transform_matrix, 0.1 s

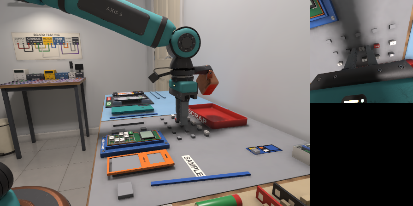R 694 -17 26, 0 0 -100, -11 99 0, 26. Camera 547 -539 211, 12 96 -24, 99 -13 -2
matrix: -0.994 -0.108 0.002 0.694 -0.108 0.994 -0.003 -0.017 -0.001 -0.004 -1.000 0.026; gripper: 0.026

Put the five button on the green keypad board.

matrix: -0.994 -0.108 0.002 0.694 -0.108 0.994 -0.003 -0.017 -0.001 -0.003 -1.000 0.023
